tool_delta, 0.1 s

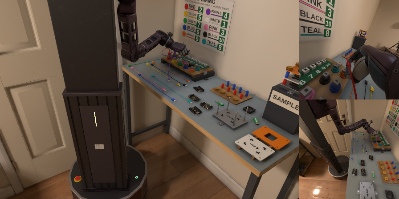R 232 510 1340, 58 80 10, 62 -36 -70, 1, tips 13 28 91, 16 45 92, 5 38 52, -8 36 46, -18 35 42. Base. Camera 1446, 0 53 85, 100 -1 0

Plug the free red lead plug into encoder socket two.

R505494511511508523499t502509496i502492495r500500500l501499501 B500500500
